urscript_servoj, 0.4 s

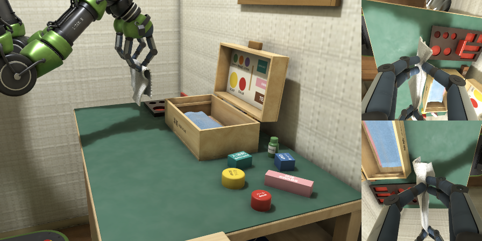R joints -23 10 120 -16 -87 -163, 530 -71 206, 9 0 -100, -100 0 -9, 0, tips 0 0 140, 12 16 145, -12 17 145. L joints -20 8 122 -15 -86 -164, 530 95 206, 10 0 -100, 100 2 10, 2, tips 0 8 141, 12 -12 144, -12 -10 144. Torso joints 634. Base. Camera 299 -1071 397, 31 89 -34, 94 -33 0
servoj([-0.3975, 0.1667, 2.1002, -0.2800, -1.5145, -2.8429]) # right
rq_move(255) # right
set_thumb([0.000, 0.000, 0.140]) # right
set_index([0.012, 0.016, 0.145]) # right
set_middle([-0.012, 0.017, 0.145]) # right
servoj([-0.3437, 0.1449, 2.1280, -0.2550, -1.5096, -2.8685]) # left
rq_move(251) # left
set_thumb([0.000, 0.008, 0.141]) # left
set_index([0.012, -0.012, 0.144]) # left
set_middle([-0.012, -0.010, 0.144]) # left
set_torso([0.634])
set_base([0.000, 0.000, 0.0000])

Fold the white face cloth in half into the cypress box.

servoj([-0.3784, 0.1684, 2.0975, -0.2664, -1.4986, -2.8532]) # right
set_thumb([0.000, 0.020, 0.127]) # right
set_index([0.012, -0.003, 0.137]) # right
set_middle([-0.012, -0.006, 0.136]) # right
servoj([-0.3515, 0.1572, 2.1121, -0.2558, -1.4993, -2.8653]) # left
rq_move(255) # left
set_thumb([0.000, -0.013, 0.129]) # left
set_index([0.012, 0.008, 0.135]) # left
set_middle([-0.012, 0.008, 0.135]) # left
set_base([0.000, 0.000, 0.0003])
